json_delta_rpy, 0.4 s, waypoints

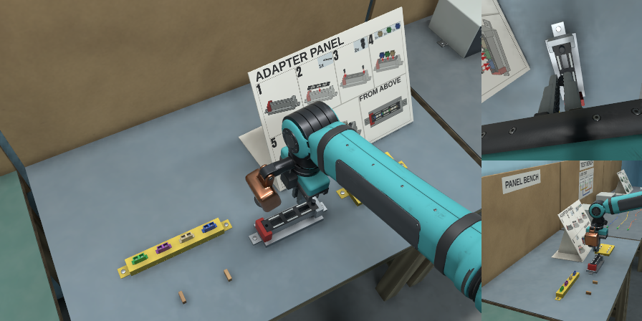R 569 95 94, 0 -1 -100, -99 -12 0, 9. Camera 124 390 965, 54 -20 -82, -34 -94 0

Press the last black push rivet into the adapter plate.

{"arm": {"position": {"x": -17.5, "y": 77.8, "z": -20.7}, "rotation": {"roll": 0.5, "pitch": 0.1, "yaw": 0.0}, "grip": 0.00}}
